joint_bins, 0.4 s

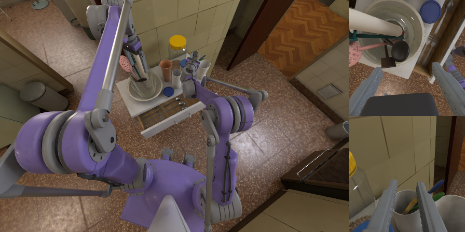R joints -25 38 125 -80 28 -87, 695 57 344, 97 -4 -23, -9 -98 -19, 30. L joints 18 3 84 3 81 -36, 404 306 460, 1 0 -100, -31 -95 0, 80. Torso joints 262. Camera 14 15 931, 36 10 -93, 27 -96 0

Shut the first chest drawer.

127 122 127 127 129 129 97 128 128 128 128 128 128 255 128
